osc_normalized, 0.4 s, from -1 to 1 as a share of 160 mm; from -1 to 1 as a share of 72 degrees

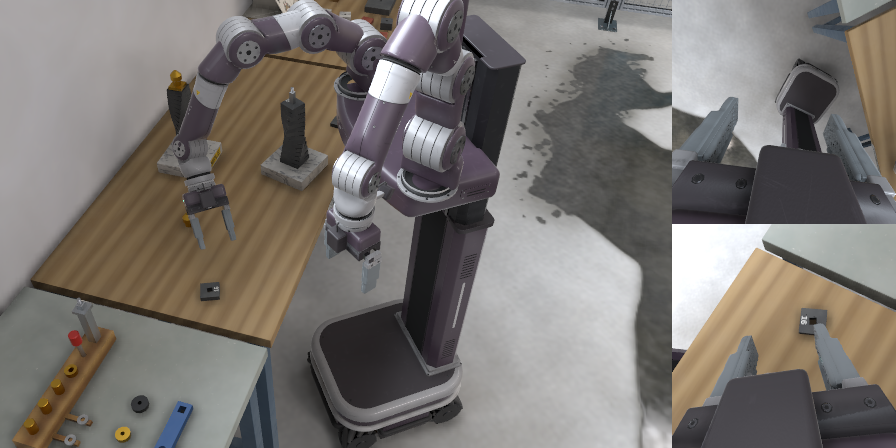R 493 10 119, -4 67 -74, 100 5 -1, 63. L 303 358 322, 1 0 -100, 29 -96 0, 94. Base. Camera 622 1085 1224, -26 -66 -71, -94 35 2

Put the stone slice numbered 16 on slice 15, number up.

[0.191, 0.217, -0.395, -0.001, 0.002, -0.176, -0.33, 0.000, 0.002, -0.001, 0.000, 0.000, 0.000, -1.00, 0.000, 0.000, 0.000]
